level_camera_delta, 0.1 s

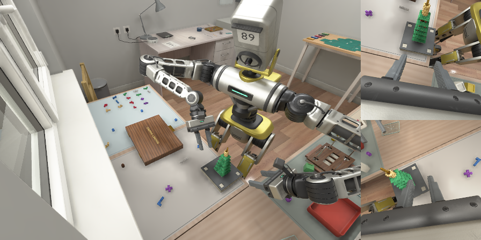R 105 583 496, 23 75 -62, -94 0 -34, 30. L 288 603 357, -40 71 58, 82 0 57, 60. Base. Camera 759, 0 66 75, 100 0 0

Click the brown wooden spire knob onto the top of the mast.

R462516500503519501500 L500500500 B500500500
